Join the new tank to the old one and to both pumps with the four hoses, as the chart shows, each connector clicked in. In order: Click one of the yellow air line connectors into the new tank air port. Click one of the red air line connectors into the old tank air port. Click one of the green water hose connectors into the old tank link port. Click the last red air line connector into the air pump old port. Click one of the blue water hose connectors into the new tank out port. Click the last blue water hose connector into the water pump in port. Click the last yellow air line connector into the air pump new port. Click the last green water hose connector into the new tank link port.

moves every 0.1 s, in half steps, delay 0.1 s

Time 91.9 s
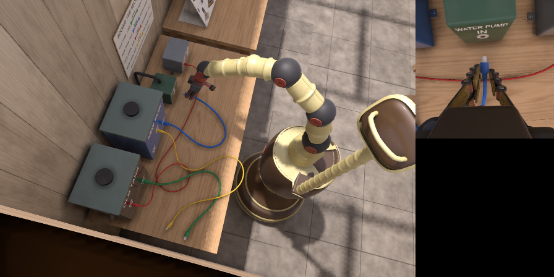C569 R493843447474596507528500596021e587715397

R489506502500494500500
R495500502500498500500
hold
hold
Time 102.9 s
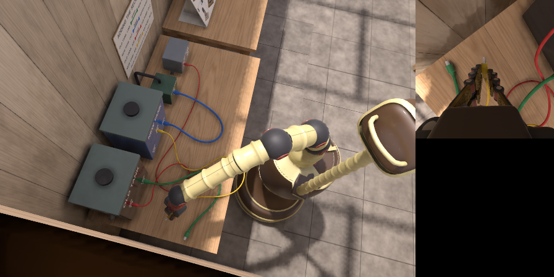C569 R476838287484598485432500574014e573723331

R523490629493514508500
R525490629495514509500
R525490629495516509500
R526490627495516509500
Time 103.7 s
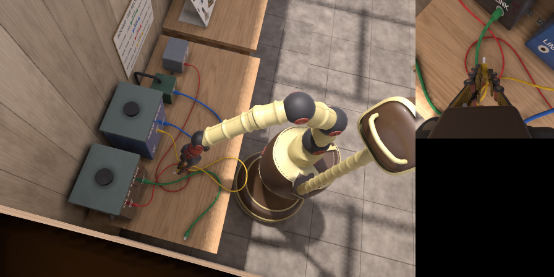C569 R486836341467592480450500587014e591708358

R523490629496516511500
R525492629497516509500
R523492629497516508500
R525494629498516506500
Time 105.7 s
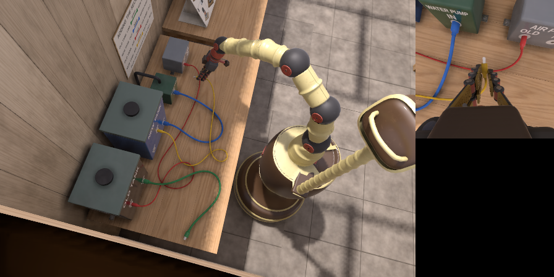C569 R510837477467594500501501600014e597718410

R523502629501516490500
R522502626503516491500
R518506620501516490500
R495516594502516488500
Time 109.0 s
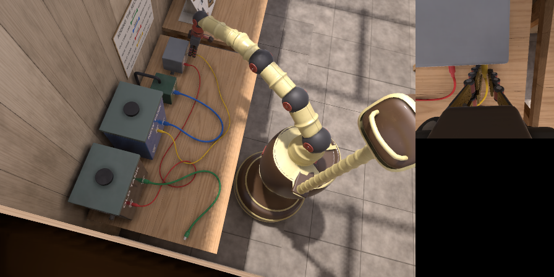C569 R497844519486599503525500597014e575758440

hold
hold
hold
R497492497501502503500
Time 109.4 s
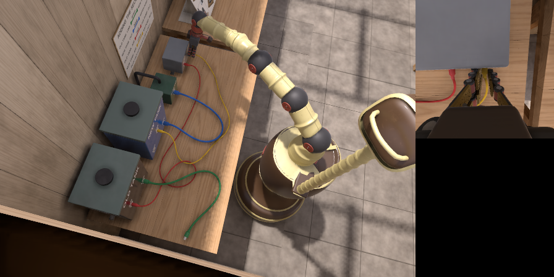C569 R496845520485599504524500597014e575759440

R506494496
R506494496500500500500
R506494496500500500500
hold
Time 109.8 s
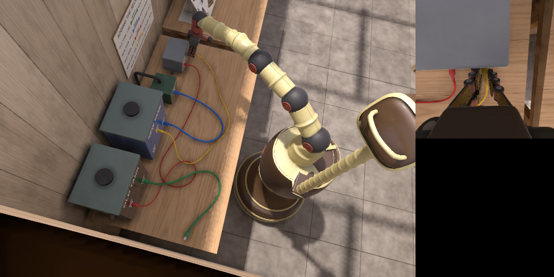C569 R496845520485599504525500597014e575758440

hold
hold
R504494495
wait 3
R503494497500500500512
hold
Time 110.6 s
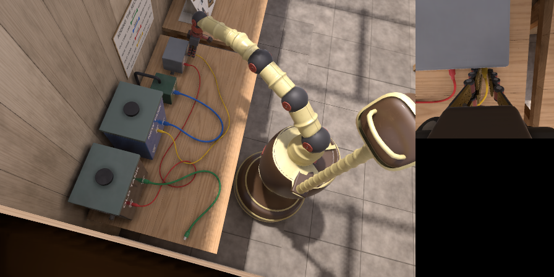C569 R496845520485599504525500597014e576757439

hold
hold
R503498497
hold
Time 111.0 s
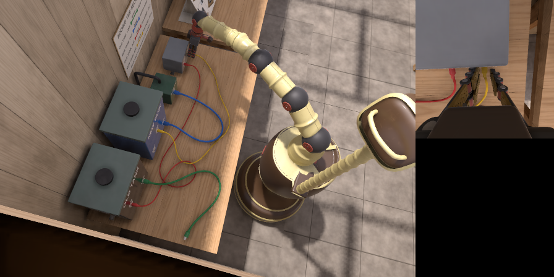C569 R496844520485599504525500597026e576757439

R508490494
R522470491501500504500
R536448481503498510500
R550432458504496512500
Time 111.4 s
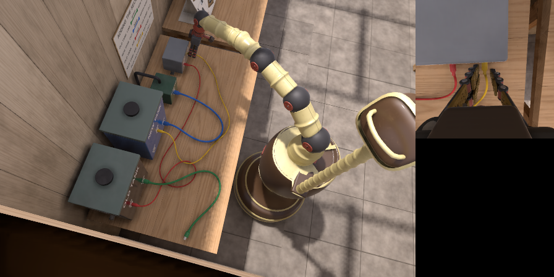C569 R498842519483598504525500597026e577754439

R546434429502492511500
R525458397501486511500
R503484374501482509500
R493498366501480509500
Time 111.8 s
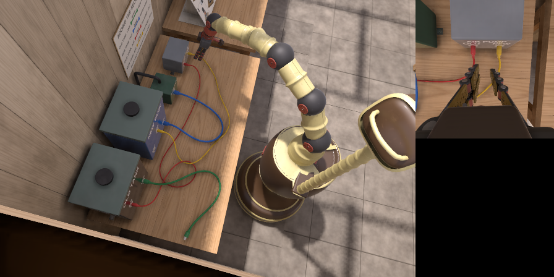C569 R506831503474596505518500598026e588731427

R493494366499480508500
R495494367499480508500
R496492365499480510500
R496494365497480509500
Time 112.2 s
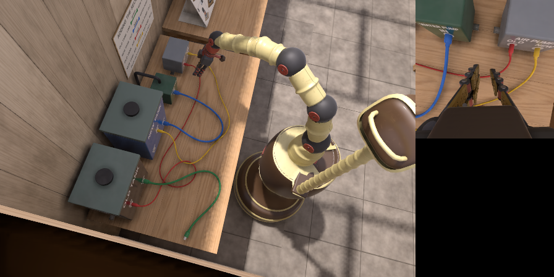C569 R504831475467594502504499600026e594719411

R493494366497478509500
R493496368497478509500
R493494366497480509500
R493494366497480509500
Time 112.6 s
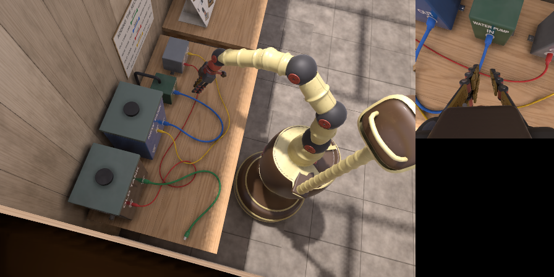C569 R503831448461592496489499599026e599711398

R493494366497480509500
R495494367497478509500
R495494367495478509500
R494494369495478507500
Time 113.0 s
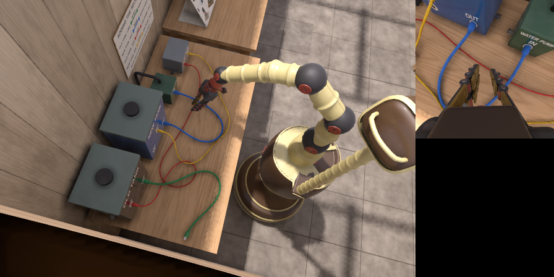C569 R501831420456589490475499597026e605707386

R493496368496480505500
R493496368496480505500
R495496367497478503504
R497498368497478501500
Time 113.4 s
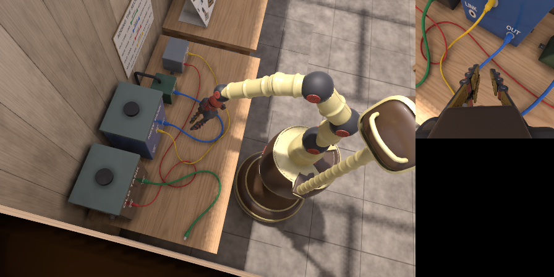C569 R500831392454587483462499593026e608706377

R494498369498480499500
R493498368499480496500
R493498368500478494500
R494500369500478494500
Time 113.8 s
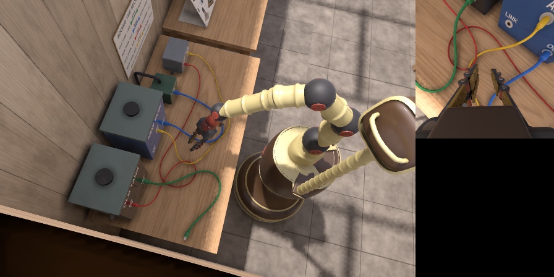C569 R499831365459588477449499586030e608705369

R495500367502478494500
R495498367502480494500
R495500367503480492500
R494500369503478492500
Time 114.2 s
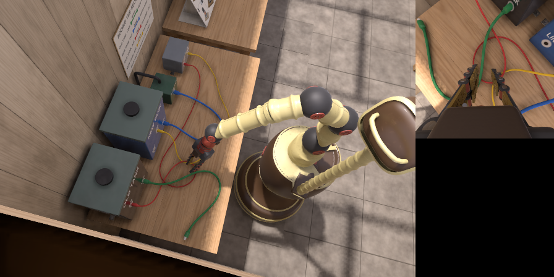C569 R498832337467591474437499578030e604705361

R494500369505478493500
R494500369504480495500
R494500369504480495500
R496502370504480495500
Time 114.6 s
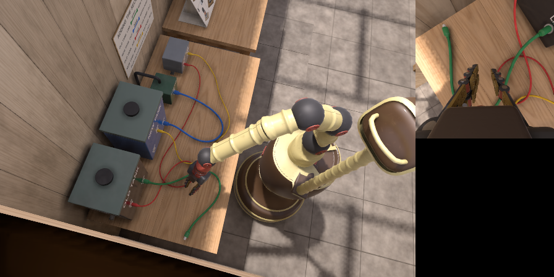C569 R496833310475593474427499568030e597707351

R496500370504480495500
R496502370504480495500
R495500373506480496500
R495502380506480496500
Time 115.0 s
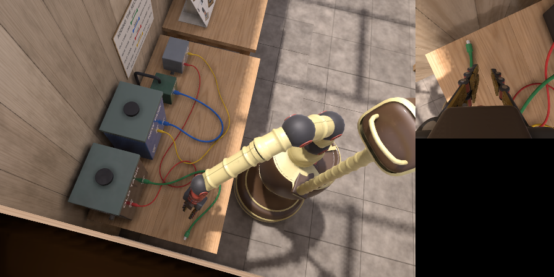C569 R495835283483595476418500557030e589712339

R497500399503484497500
R499498430501490498500
R501496460500494500500
R503494480
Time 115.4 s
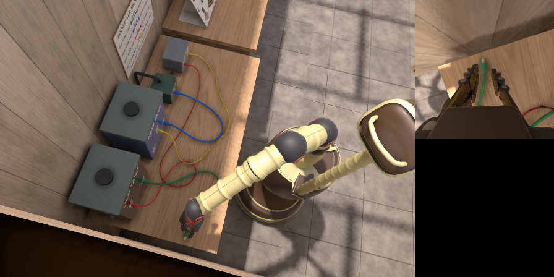C569 R494835264488597478413500548030e583718327

R501496490497498501500
hold
hold
R501496503500500500500
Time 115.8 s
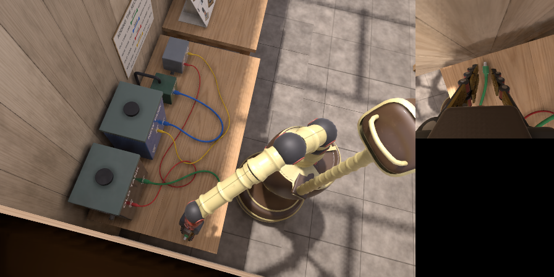C569 R494835262488597477412500547030e583719326

hold
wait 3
R506498502
R505498504
R505496504
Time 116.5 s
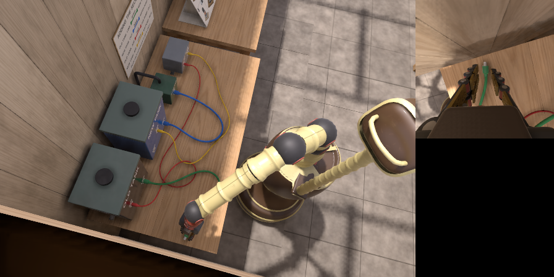C569 R494835262488597477412500547030e583719326

hold
hold
R502514505
R505534510500498500500
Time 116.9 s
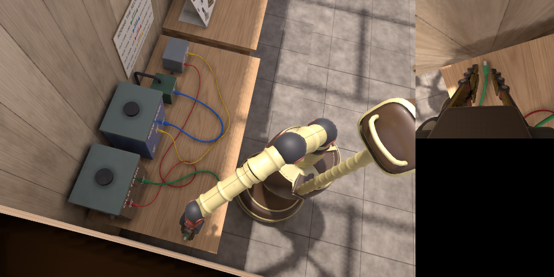C569 R495835262488597477412500547030e583719326

R506556513499496502500
R504560512
R505558510
R504546506
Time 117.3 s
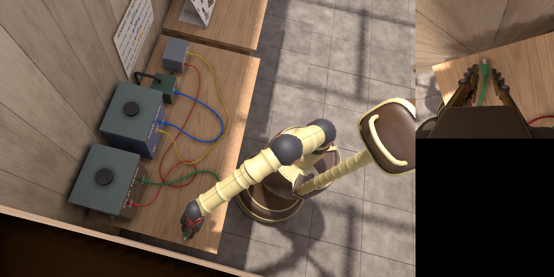C569 R495846264488596477411500546030e580722325

R503534503
R504524501
R504512501
hold
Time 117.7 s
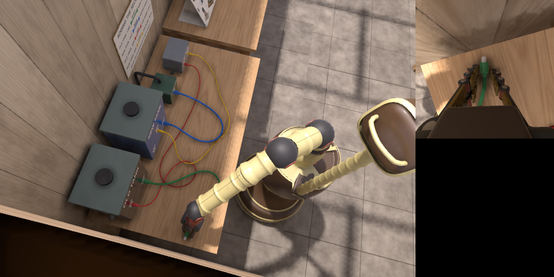C569 R495855265488596477411500546030e578726324

R504498501500500500470
hold
hold
hold
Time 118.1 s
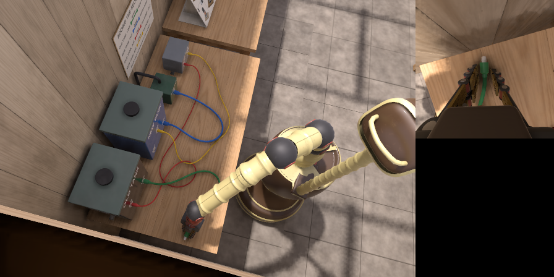C569 R495855265488596476411500546029e578726324

hold
hold
hold
hold
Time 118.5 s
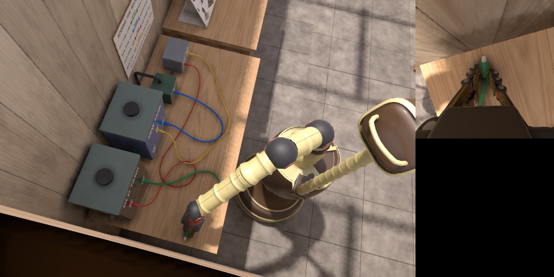C569 R495855265488596476411500546021e578726324

hold
hold
R502472501500502500500
R501446504497508501500
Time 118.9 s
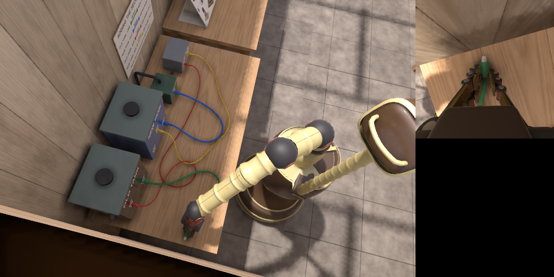C569 R495855265488596477411500546021e578726324

R495416520495518502500
R493412546492528504500
R481434580489536509500
R476468612485542514500
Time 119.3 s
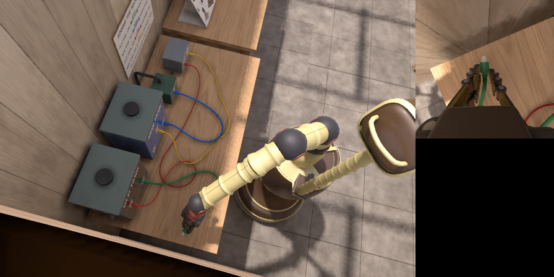C569 R494839271481595474419500559021e584718330

R473488628484546516500
R470486629486546516500
R473486628493546514500
R473486628497546509500
